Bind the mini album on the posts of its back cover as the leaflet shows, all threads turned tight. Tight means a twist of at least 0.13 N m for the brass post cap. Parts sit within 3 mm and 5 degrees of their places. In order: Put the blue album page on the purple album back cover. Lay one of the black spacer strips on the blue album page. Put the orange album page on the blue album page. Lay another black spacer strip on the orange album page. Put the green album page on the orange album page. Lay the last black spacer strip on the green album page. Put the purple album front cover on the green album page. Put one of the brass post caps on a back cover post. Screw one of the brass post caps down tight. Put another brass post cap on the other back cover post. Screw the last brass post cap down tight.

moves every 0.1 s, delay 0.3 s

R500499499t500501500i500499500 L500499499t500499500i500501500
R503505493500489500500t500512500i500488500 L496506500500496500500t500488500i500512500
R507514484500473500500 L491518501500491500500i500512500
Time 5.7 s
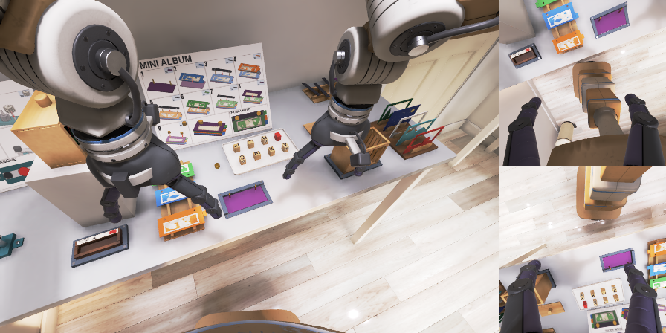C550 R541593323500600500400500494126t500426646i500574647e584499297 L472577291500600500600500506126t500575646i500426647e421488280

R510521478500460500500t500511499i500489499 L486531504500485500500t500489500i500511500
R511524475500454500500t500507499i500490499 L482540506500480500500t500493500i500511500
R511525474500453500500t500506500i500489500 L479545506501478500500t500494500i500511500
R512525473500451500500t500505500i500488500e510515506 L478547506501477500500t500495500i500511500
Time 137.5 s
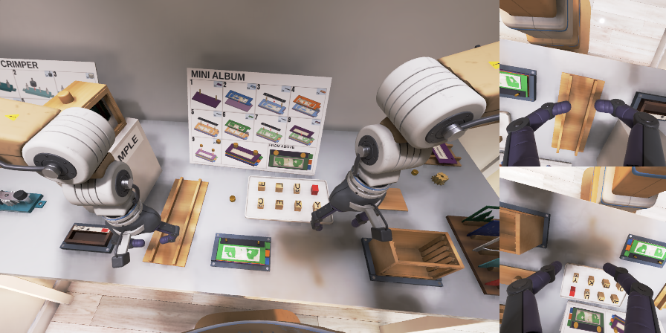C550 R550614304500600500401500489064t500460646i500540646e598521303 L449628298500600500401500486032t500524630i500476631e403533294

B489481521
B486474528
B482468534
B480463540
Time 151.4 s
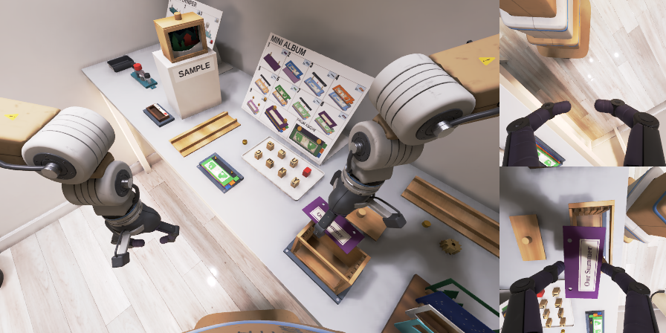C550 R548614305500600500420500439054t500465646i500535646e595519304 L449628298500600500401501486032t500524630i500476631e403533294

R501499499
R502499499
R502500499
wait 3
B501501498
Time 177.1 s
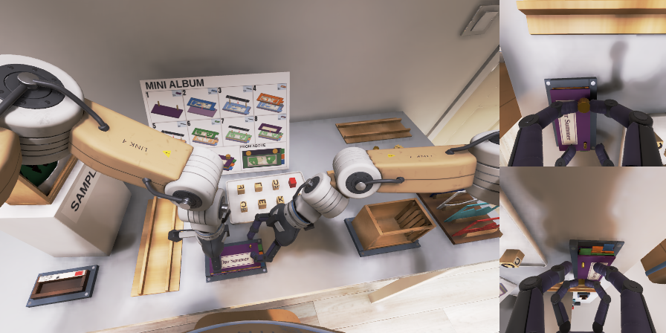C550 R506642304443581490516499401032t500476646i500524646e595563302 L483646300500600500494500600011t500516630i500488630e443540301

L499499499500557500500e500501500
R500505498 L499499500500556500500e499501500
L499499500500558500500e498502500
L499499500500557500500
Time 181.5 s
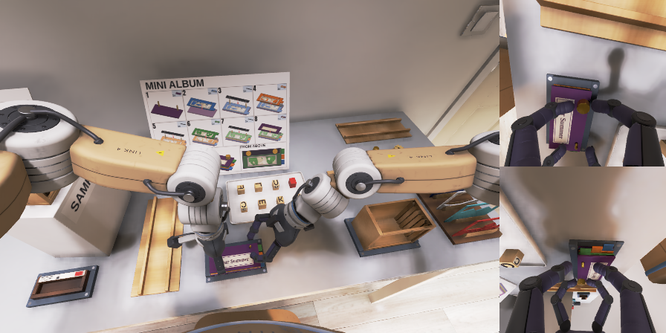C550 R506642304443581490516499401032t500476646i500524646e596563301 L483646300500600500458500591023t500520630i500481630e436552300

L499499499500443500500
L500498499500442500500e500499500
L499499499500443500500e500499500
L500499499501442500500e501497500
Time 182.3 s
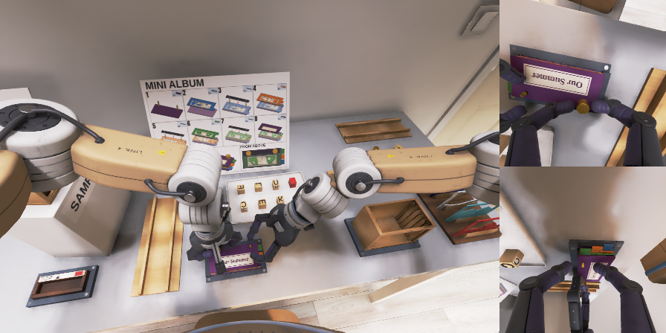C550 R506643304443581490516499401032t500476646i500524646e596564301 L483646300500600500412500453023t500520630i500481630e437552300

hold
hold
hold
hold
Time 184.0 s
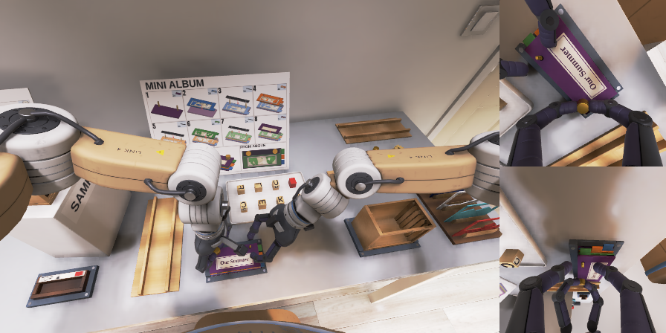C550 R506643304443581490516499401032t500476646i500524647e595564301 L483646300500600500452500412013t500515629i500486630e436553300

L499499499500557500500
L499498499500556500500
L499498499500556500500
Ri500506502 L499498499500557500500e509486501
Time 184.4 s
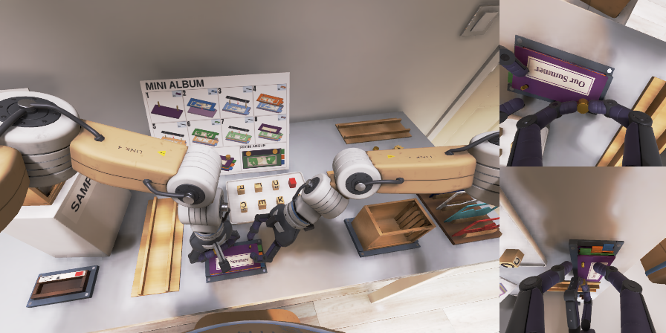C550 R506643304443581490516499401032t500476646i500524647e595564301 L483646300500600500408500460012t500515629i500486630e438549300

L499499499500557500500
L499499499500558500500
R501504499 L499498499500556500500e505496500
L499498499500557501500
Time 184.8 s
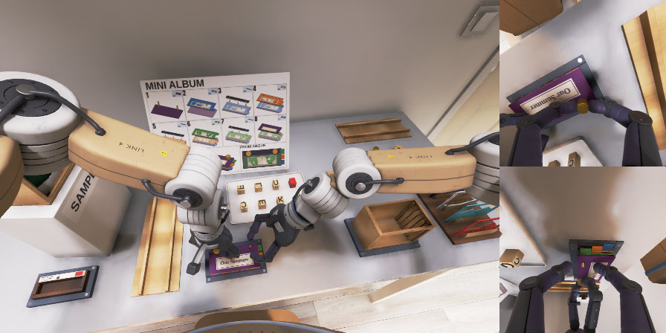C550 R506642304443581490516499401032t500476646i500524647e596564301 L483646300500600500408500538012t500515629i500486630e440543301

L499499499500558500500e502499500
R501505498 L499499499500557500500e499501500
Ri500505502 L499499499500557500500e498502500
L500499499500558500500e500503500
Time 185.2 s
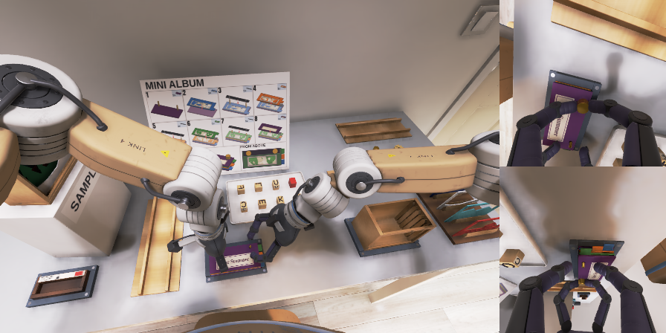C550 R506643304443581490516499401033t500476646i500525647e596564301 L483646300500600500465500594012t500515629i500486630e443540301

L500498499500557500500e500501500
Ri500505502 L499499499500558500500e500501500
L499499499501557500500
L500499499500557500500e500499499
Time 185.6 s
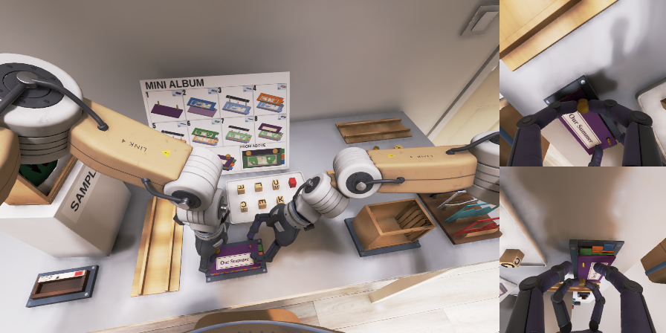C550 R506642304443581490516499401032t500476646i500525647e596564301 L483646300500600500545500590012t500515629i500486630e442540301

Ri500504502 L500499499500558500500e497503500
L499499499500557499500
L499499498500557500500e499500500
L499498499500558500500e498500500
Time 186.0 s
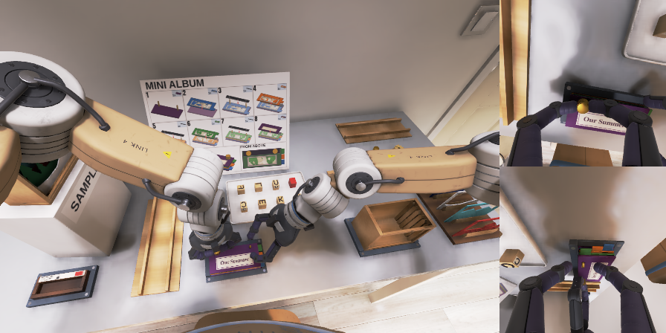C550 R506643304443581490516499401032t500476646i500525646e595564301 L483647300499600500596501528012t500515629i500486630e443540301

Ri500504503 L499499499500558500500e498502500
L499499499500556500500
L499499499500541500500
L499499499500520500500
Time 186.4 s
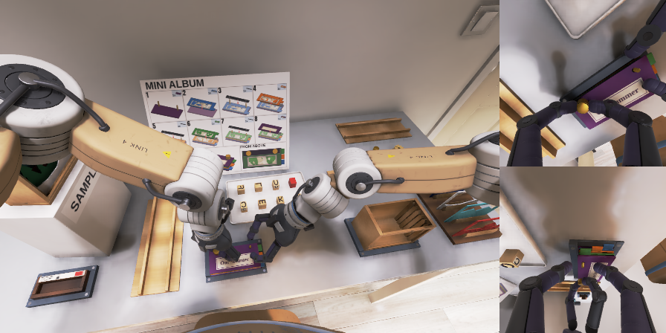C550 R506642304443581490516499401032t500476646i500524646e596564301 L483646300500600500586500449012t500515629i500486630e443540301

hold
hold
Li500509496
R500504499 Lt500497499i500504498
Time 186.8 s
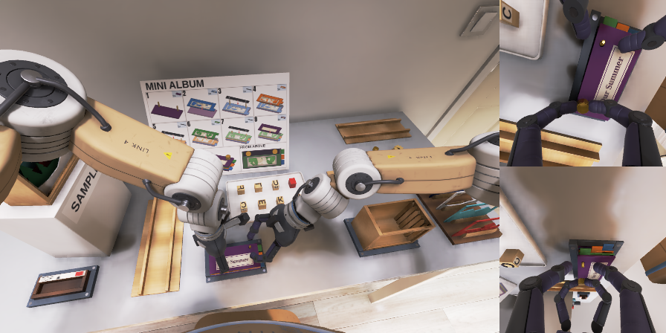C550 R506643304443581490516499401032t500476646i500524647e595564301 L483647300500600500545500411012t500515629i500486630e444539301

Ri500504502 Lt500501500i500499500
Lt500503500i500497500
Lt500505500i500496500
Ri500504501
Lt500502500
Li500498500
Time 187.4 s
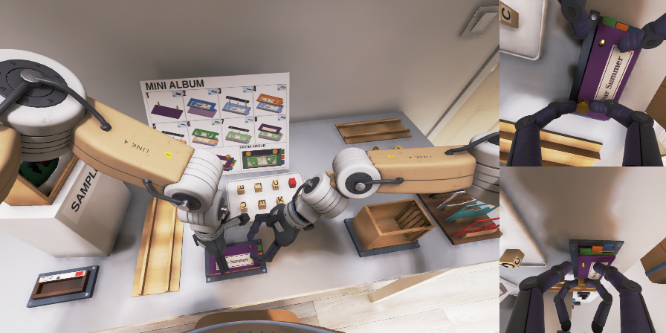C550 R506643304443581490516499401032t500476646i500524647e595564301 L483647300500600500545500411016t500517629i500484630e444539301

L500498498500499500500
R501504498 L500498498500484500500
R501505498 L500499499500462500500t500500501i500499501
L499499500500447500500
L499499499500442500500
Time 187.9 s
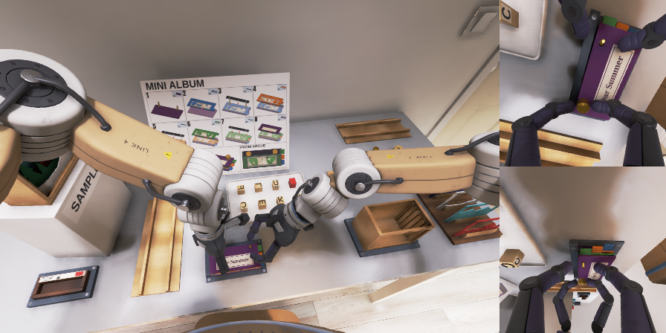C550 R506643304443581490516499401032t500476646i500525646e595564301 L483647300500600500545500411022t500520629i500481630e444539301

L499499499501442500500
L499500499501444500500
L499500499500443500500
L499499499500442500500
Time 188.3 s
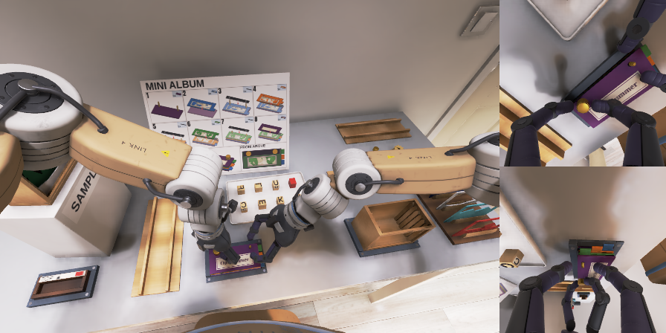C550 R506643304443581490516499401032t500476646i500524646e596564301 L483647300500600500590500457023t500520630i500480631e441543301

L499499499500442500500
L499499498501442500500
Ri500504503 L499499499501444500500e498509499
L500499499500444500500e501502500
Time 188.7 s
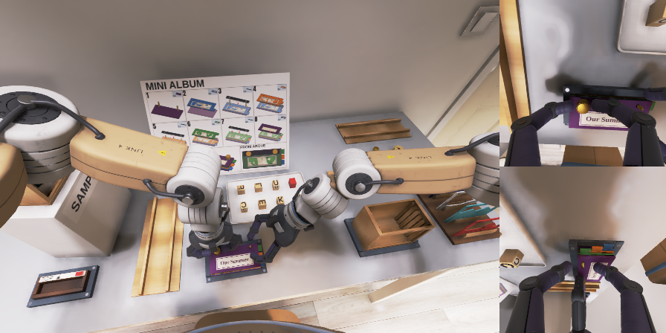C550 R506643304443581490516499401032t500476646i500524646e596564301 L483647300500600500594500535024t500520630i500480631e438549301

L500499499500443500500e501500500
L500499499500443500500e501499500
L499499499500442500500e500500500
Ri500504502 L499499499500444500500e500499500
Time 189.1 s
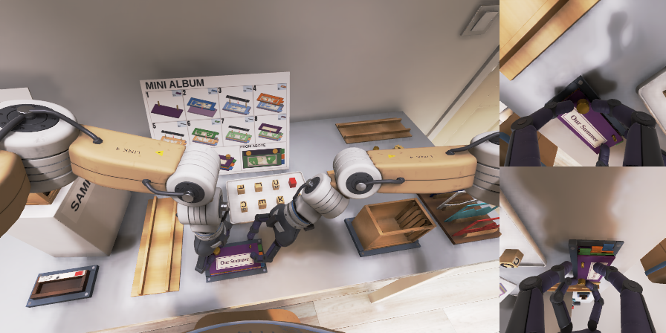C550 R506642304443581490516499401031t500476646i500524646e596564301 L483646300500600500537500593024t500520630i500480631e436552300

L499499499500444500500e500500500
R500504499 L500499499500442500500e500499500
L500499499500442500500e500501500
L499498499500444500500e500500500
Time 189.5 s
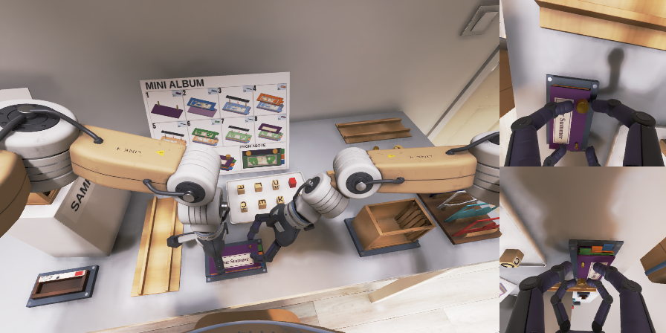C550 R506643304443581490516499401032t500476646i500524647e596564301 L483646300500600500459500591024t500520630i500480631e436552300

L499499499500443500500e499501500
L499499499501443500500e500499500
Ri500504502 L499499499500442500500e499500500
L499498499500443499500e499500500
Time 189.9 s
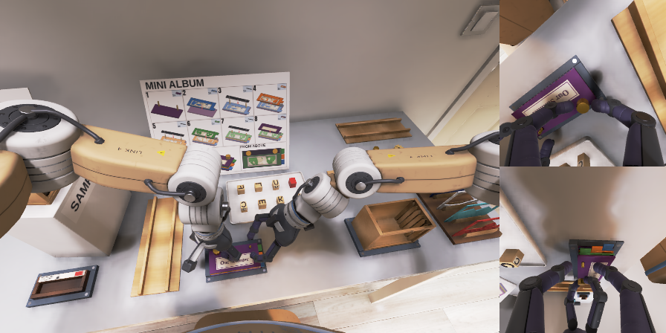C550 R506642304443581490516499401032t500476646i500524647e595564301 L483646300500600500405500532024t500520630i500480631e436552300

L499499499500442499500
L500499499501443500500e501501500
L500499499500459500500e502496501
R501505499 L500499499500482500500
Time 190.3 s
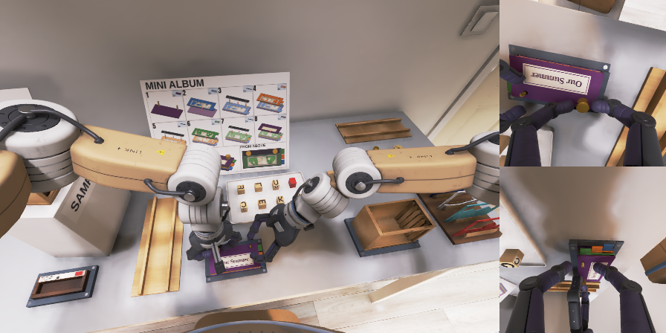C550 R506643304443581490516499401032t500476646i500524647e595564301 L483646300500600500412500453024t500520630i500480631e436552300

hold
Ri500504501
L499499499500500500500
L499498498
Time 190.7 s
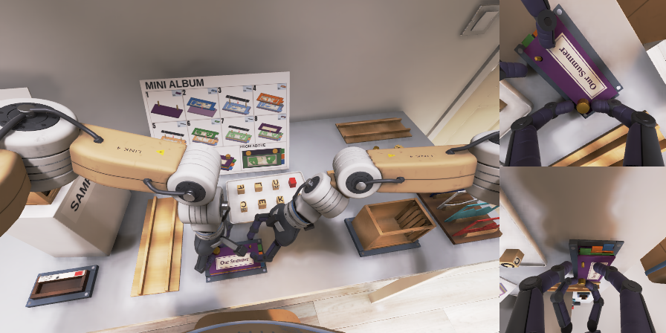C550 R506642304443581490516499401032t500476646i500524647e596564301 L483646300500600500452500412024t500520630i500480631e436552300

hold
R501504498i500504502 L499498498
Lt500497500i500503500
Lt500495500i500505500
Li500505500
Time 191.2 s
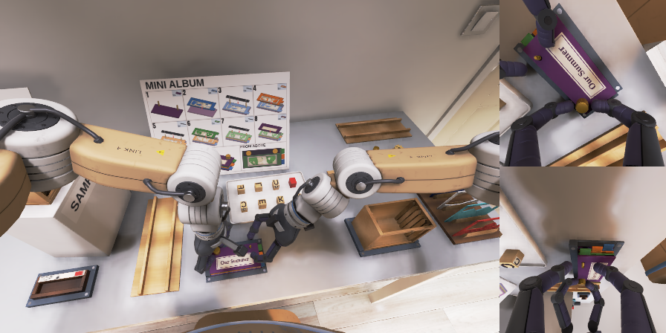C550 R506642304443581490516499401032t500476646i500524646e596564301 L483646300500600500452500412024t500520630i500480631e436552300

R501505499 Lt500496500i500505500
Ri500505503 L499499499i500500499
Lt500501499i500504498
Lt500498497i500508495
Lt500495496i500512494
hold
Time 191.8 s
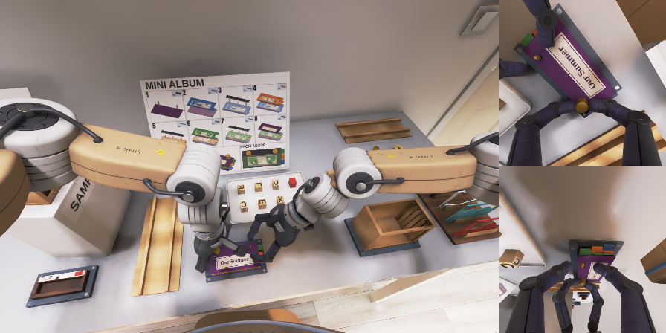C550 R506642304443581490516499401032t500476646i500524646e596564301 L483646300500600500452500412015t500515631i500483631e436552300

L499498498500516500500t500494497i500511495
R500504498 L499498498500538500500
L500499498500553500500
L499499499500558500500e505485502
L499498498500559500500
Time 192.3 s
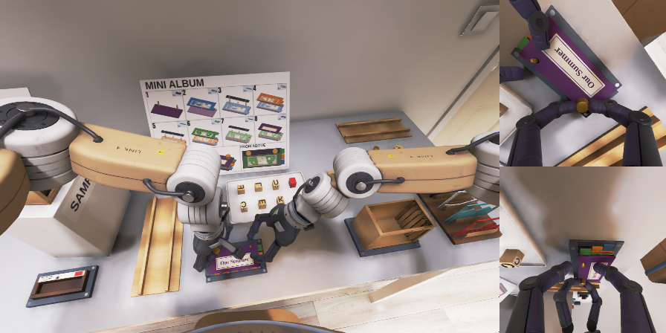C550 R506642304443581490516499401032t500476646i500524647e596564301 L483646300499600500440500420013t500515629i500485630e436552300

L499498498500559500500
L499499499500557500500
L499499499500558500500e507487500
L499499499500556500500
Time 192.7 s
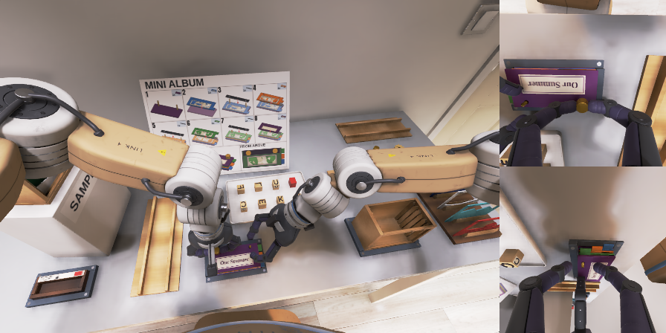C550 R506642303443581490516499401032t500476646i500524647e596563301 L483646300499600500401500488013t500514629i500485630e438546301

L499498499500557500500
L499498499500557500500e502495500
L499499499500557500500e501499500
L499499499500558500500e501499500
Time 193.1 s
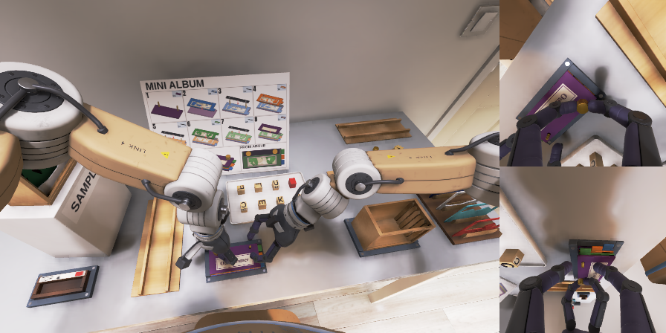C550 R506643304443581490516499401032t500476646i500524647e595564301 L483647300500600500424500565012t500515629i500486630e441542301

L499498499500557500500e500500500
R501505499 L499498499500557500500e499500500
L499499499500556500500e500501500
L499499499500557500500e499502500
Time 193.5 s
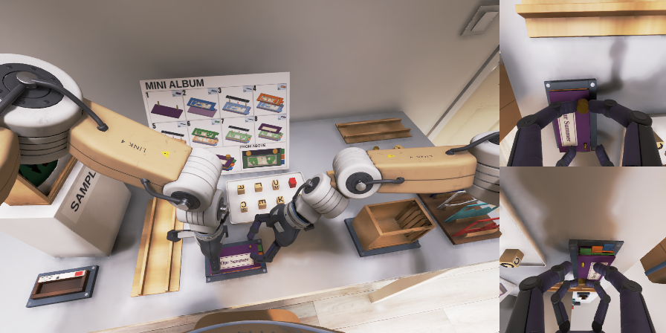C550 R506642303443581490516499401032t500476646i500524647e596564301 L483646300500600500496500600012t500515629i500486630e442540301

L499499499500558500500
R500504499 L499499499500557500500e501501500
L499498498501558500500
L499499498500556499500e496501500
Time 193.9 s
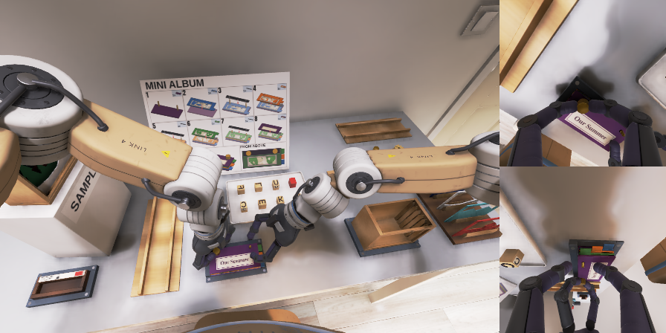C550 R506642304443581490516499401032t500476646i500524647e596564301 L483646300500600500570500572012t500515629i500486630e442540301

L499499498500557500500e498502500
L499499499500557500500e499502500
R501505498 L499499499500557500500e498503500
L499499498500556500500
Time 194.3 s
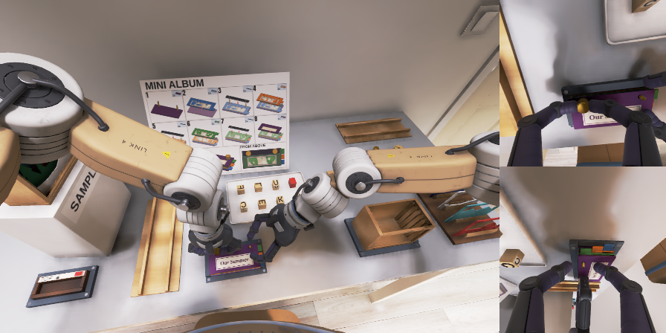C550 R506642304443581490516499401032t500476646i500525647e595564301 L483646300500600500600500498012t500515629i500487630e443540301

Ri500504501 L499498498500556500500
L499498499500541500500
L499498499500520499500
Ri500504502
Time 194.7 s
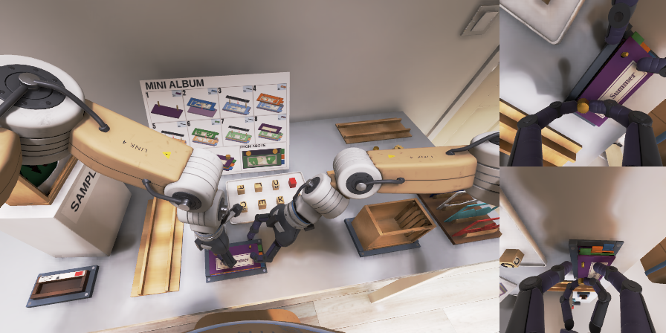C550 R506643303443581490516499401032t500476646i500524647e596564301 L483647300499600500567501426012t500515629i500487630e443540301

R501504499 L499498499500500500500
hold
Li500508496
Lt500497498i500504498
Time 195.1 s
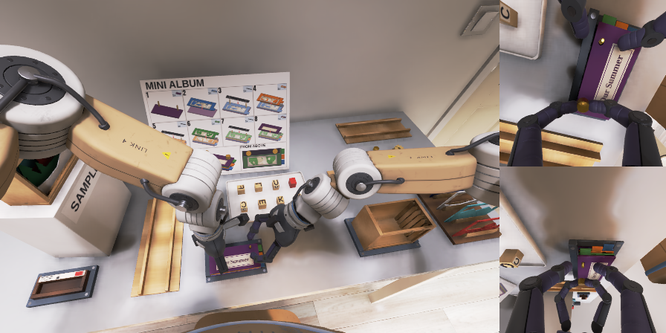C550 R506643303443581490516499401032t500476646i500524646e596564301 L483646300500600500544500410012t500515630i500487630e444538301

R501505499 Lt500501500i500499500
Lt500503500i500498500
Lt500505500i500496500
L500499499i500496500
Lt500502500
Ri500504503
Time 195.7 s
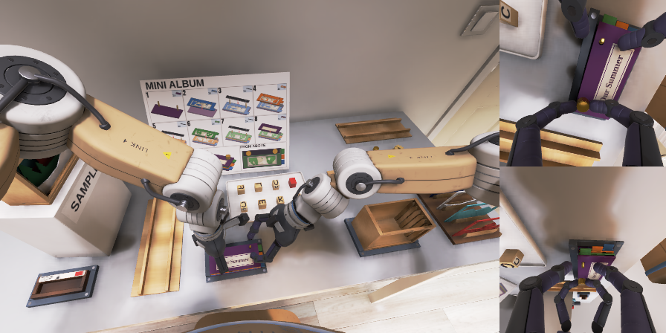C550 R506643304443581490516499401032t500476646i500524646e596564301 L483646300500600500545500411016t500517630i500485630e444538301

Li500499500
L499499499500484500500i500499500
L499499499500462500500
Ri500504502 L499499499500447500500
R500504499 L499499499501442500500
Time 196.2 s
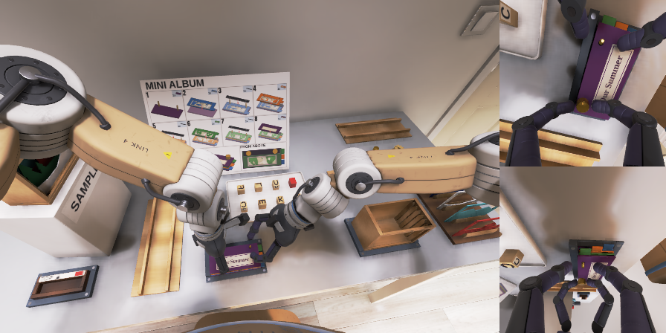C550 R506643304443581490516499401032t500476646i500524647e596564301 L483646300500600500545500411023t500520630i500481631e444538301

L499499499501442500500
L500499499500443500500
L500499499500442499500
L500499499501443500500
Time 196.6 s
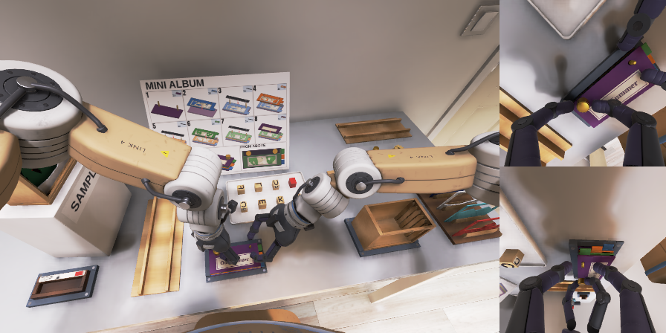C550 R506643304443581490516499401032t500476646i500524647e596564301 L483646300500600500590500457023t500520630i500480631e441542301

L499499499500442500500
L499499499500442500500
L499499499500444500500
L500499499501444500500e500505499
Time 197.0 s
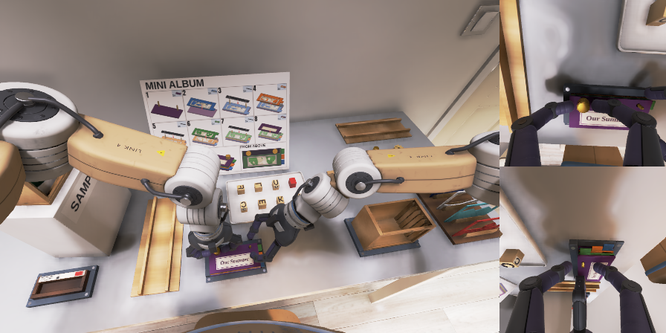C550 R506642304443581490516499401032t500476646i500524647e596564301 L483646300500600500594500535023t500520630i500480631e438548301

L500499498500444500500e501501500
L500499499500442500500e502496501
L499499499500442500500
L499499499500443500500e501499500
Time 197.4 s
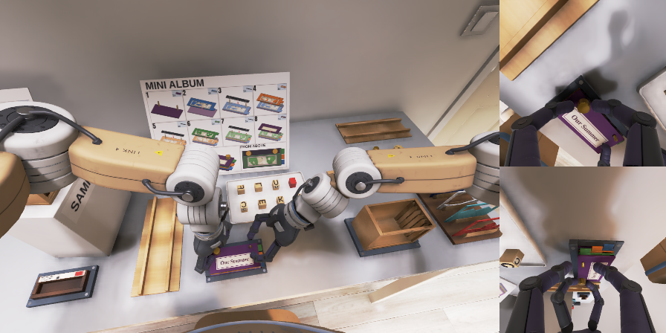C550 R506643304443581490516499401032t500476646i500524647e596564301 L483646300500600500538500592023t500520630i500480631e436553300

Ri500505501 L499499499500443500500
L499499499500444500500e501498500
L499499499500443500500
R501504498 L500498499500443500500e501496501
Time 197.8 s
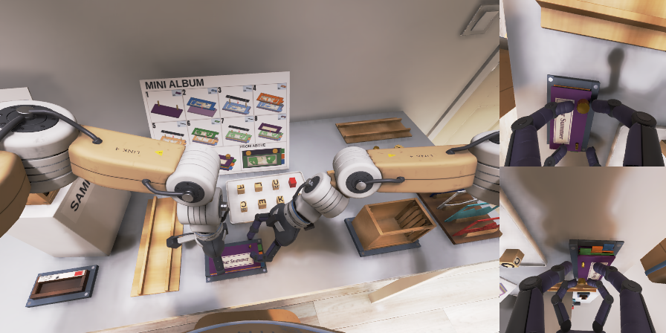C550 R506642304443581490516499401032t500476646i500524647e596564301 L483646300500600500458500591023t500520630i500480631e436552300

R501505498i500504502 L499499499500442500500
L499499499501444500500e501499500
L499499499500443500500e500499500
L500499499500442500500e501495501
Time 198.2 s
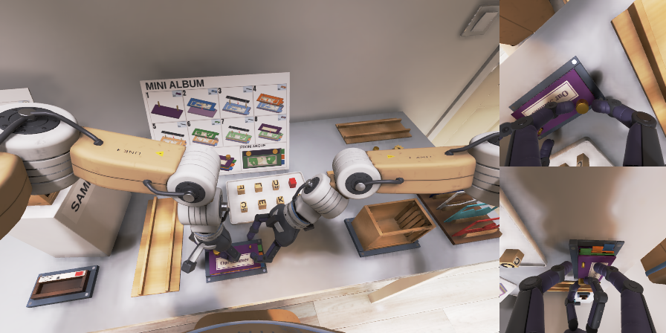C550 R506643304443581490516499401032t500476646i500524646e596564301 L483646300500600500405500531023t500520630i500480631e436553300

Ri500504503 L500499499500442500500
L500498499500444500500
L499499499500459500500
L499499499501481500500
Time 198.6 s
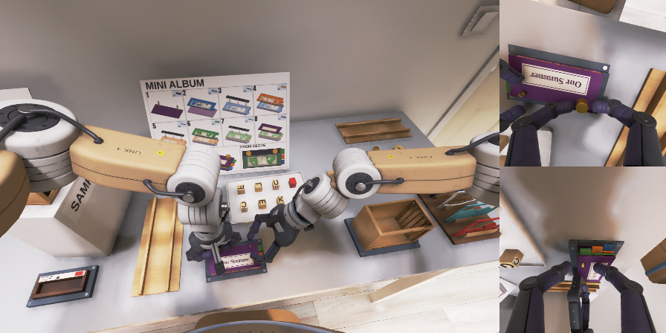C550 R506643304443581490516499401032t500476646i500524646e596564301 L483646300500600500412500452023t500520630i500480631e436552300

hold
R501504499i500505503
L499499499500500500500t500498500i500502500
Lt500495500i500505500
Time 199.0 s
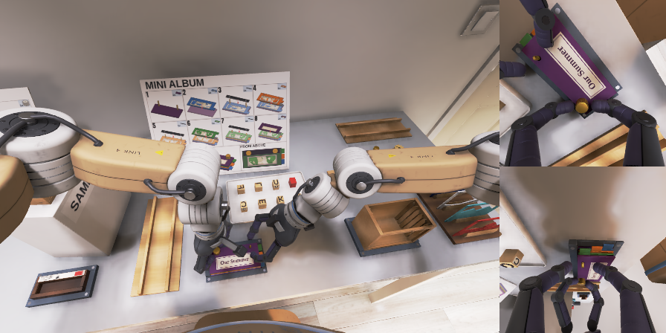C550 R506642304443581490516499401031t500476646i500523646e596564301 L483646300500600500452500412023t500520630i500480631e435555300

Ri500506502
Lt500496500i500505500
Li500500499
Lt500502500i500501499
Lt500500498i500505497
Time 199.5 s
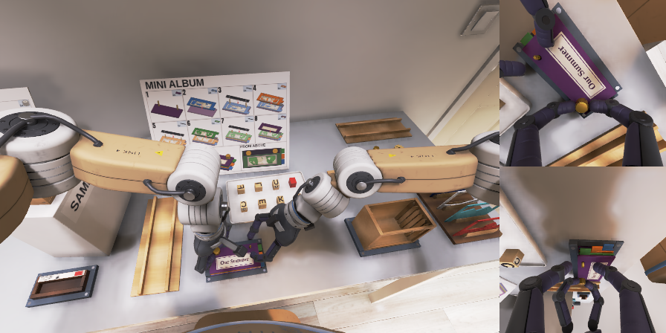C550 R506642304443581490516499401031t500476646i500524647e596564301 L483646300500600500452500412016t500516630i500483631e435555300

Lt500497497i500510495
Lt500494497i500512494
hold
L499499498500501500500t500495498i500511495
L499499498500516500500e501493501
L499499498500538500500
L499499499500553500500
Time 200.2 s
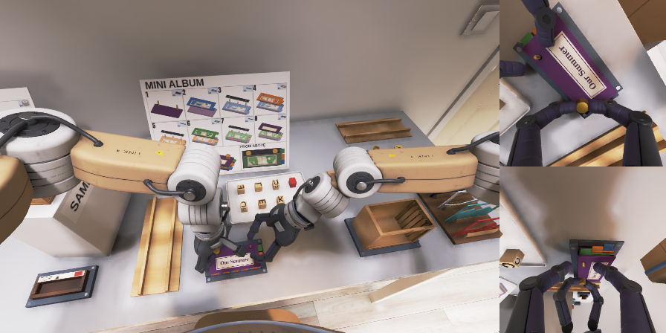C550 R506642304443581490516499401032t500476646i500524647e596564301 L483646300499600500452500412013t500514629i500485630e435555299

Ri500505501 L499499499500558500500
L499499498500558500500e505487502
L499499498500557500500
L499499498499558500500
